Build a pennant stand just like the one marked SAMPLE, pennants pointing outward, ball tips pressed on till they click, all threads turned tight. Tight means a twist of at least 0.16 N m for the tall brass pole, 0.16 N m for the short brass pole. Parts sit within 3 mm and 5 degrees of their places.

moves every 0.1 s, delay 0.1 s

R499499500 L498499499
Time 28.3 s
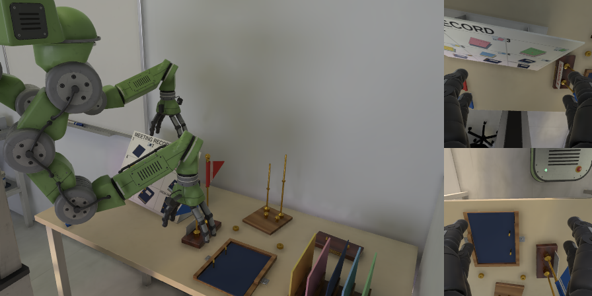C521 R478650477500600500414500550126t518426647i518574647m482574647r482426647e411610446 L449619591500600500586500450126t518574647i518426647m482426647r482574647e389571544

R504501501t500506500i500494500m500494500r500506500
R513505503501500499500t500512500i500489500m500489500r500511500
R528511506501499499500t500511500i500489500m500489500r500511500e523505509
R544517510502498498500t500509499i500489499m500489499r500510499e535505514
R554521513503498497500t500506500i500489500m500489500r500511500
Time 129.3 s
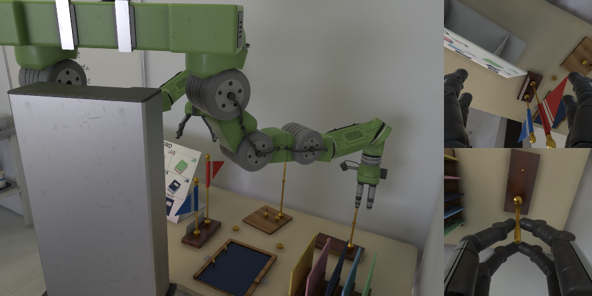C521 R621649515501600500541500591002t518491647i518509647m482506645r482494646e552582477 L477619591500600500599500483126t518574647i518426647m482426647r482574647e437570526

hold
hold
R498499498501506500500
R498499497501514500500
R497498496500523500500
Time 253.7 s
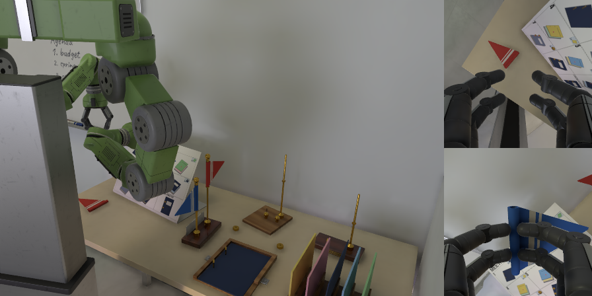C521 R443606565555516582550572452006t518485631i518507630m482507630r482484630e456599454 L375616602500600500599500515034t518525647i518475646m482475646r482525646e357575530

R536481526487498469500 L490503497
R538484524486499470500 L491503498500498501500
R538487522485500471500 L492503498
R535490518486500475500 L494502498500499500500
R531493514488500478500e491503507 L496501498
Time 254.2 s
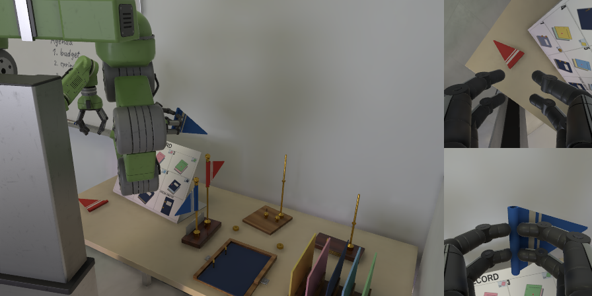C521 R461597579559504580577525442007t518485631i518507630m482507630r482484630e449597455 L370618601500600500599500517034t518525647i518475646m482475646r482525646e355576528

R524495510491500483500e494493505 L497500498500499500500
R517497506493500489500t500506496m500492495r500507497e496483504 L497500498
R509498503496500494500e498483503
L499501498
hold
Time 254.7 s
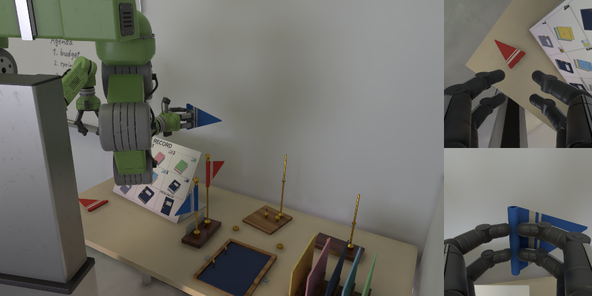C521 R471595584560500580580500440007t518485631i518507630m482507630r482484630e446592457 L369619601500600500598500518034t518525647i518475646m482475646r482525646e355577528

hold
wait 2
R500500499 L499499498
R501500499
hold
hold
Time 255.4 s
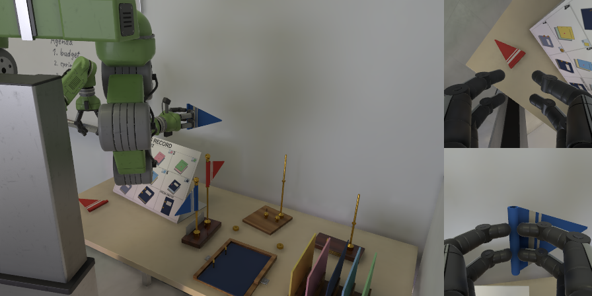C521 R471595584560500580580500440007t518485631i518507630m482507630r482484630e446592457 L369619600500600500598500518034t518525647i518475646m482475646r482525646e355577527

hold
B502498496
B505492486
L501499499 B510483473
B514474460
B518467449
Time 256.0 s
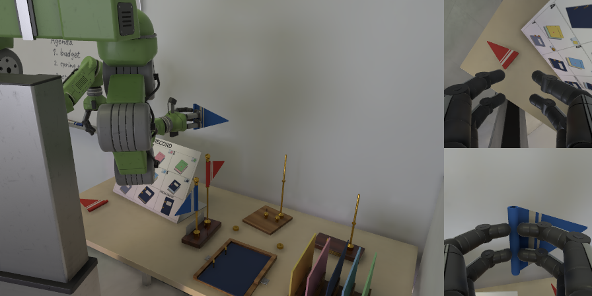C521 R480594581564500577577500436007t518485631i518507630m482507630r482484630e449592457 L379618603501600500599499513034t518525647i518475646m482475646r482525646e361577530

B521461439
B524456430
B526452424
L499499498500500500500 B526450421
B526449420
